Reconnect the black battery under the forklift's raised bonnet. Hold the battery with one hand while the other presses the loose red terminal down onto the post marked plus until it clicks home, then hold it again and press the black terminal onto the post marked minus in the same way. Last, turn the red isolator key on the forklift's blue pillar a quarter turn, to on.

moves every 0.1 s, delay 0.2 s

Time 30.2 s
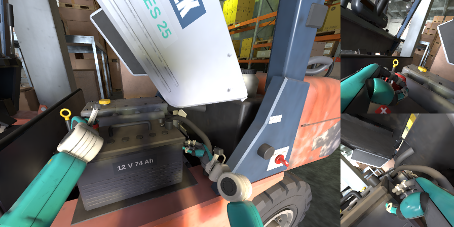C520 R512560340408490538538501592022t510516582i513547583m503550582r492549580l481545572e542591263 L441541346511523597597517484014t510481581i512471581m504444584r492430580l482432568e449557261 E480520

R495481492497515493500i500511499r500509500l501510497e486498505 L497499468502502497500t500513500i502472498m499498499
R493480493497517493500m500503499r500504499l501505497e485495509 L498502460503504496500i504491499m499506499l500501500e476524478
R492480493497517492500e486493512 L500507454504506496500i503500502e474526471
R491479494497517492500r500502500e489490516 L501511451505507495500i502503502m500503500
R491481496496517492500e491486519 L500514455506508494500l500501501
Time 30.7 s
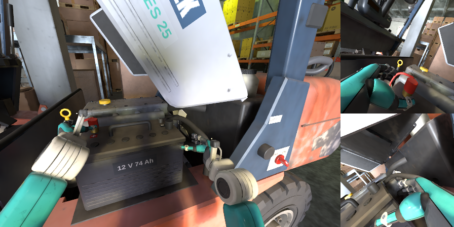C520 R513553336419502558558500581063t510493581i514568583m503569583r492568580l482566569e537591264 L440541334515520597597514482053t510498582i512435581m503435583r492430580l482431567e441566254 E480520

R489484500496517492500e492483521 L499516462507509493500t500501500r500503500l500503502
R486489506495516492500e491480522 L498520473507510493500r500506500l500504503
R483493512494515492500e489477522 L496525484508511492500r500507500l500504502
R481495515494515492500e486474521 L495527493508511491500
R482496515495514492500e485474518 L495526496508511492500
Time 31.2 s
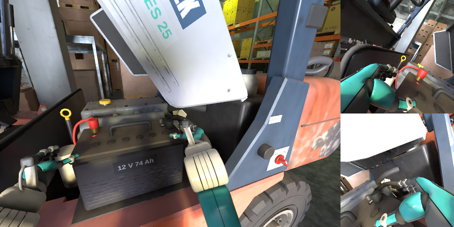C520 R507545337442518579580495560063t510492581i514568583m503570582r492571580l482567568e532583274 L440549313532507595595506468052t510500582i514438583m503438583r492433580l481434569e432580234 E480520

R486498511496510494500e487479513 L496521497506508494500
R491499507497507496500e491485508 L498514498504505496500l500499500
R497499503 L500506499502503498500
R500499500
hold
